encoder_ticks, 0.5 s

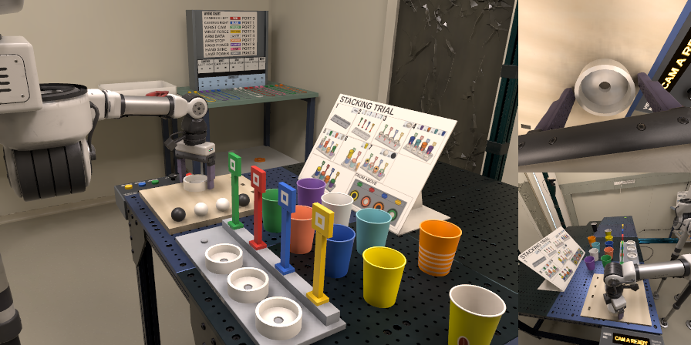R joints -89 93 98 84 86 82 155, 633 428 34, 0 1 -100, -50 86 0, 92. Torso joints 607. Base. Camera 214 -676 492, 47 81 -35, 87 -49 1
1033,3107,3161,3008,3032,2987,3811,92,607,0,0,2048

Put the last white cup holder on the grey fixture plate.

1029,3110,3159,3018,3030,2988,3806,69,607,0,0,2048
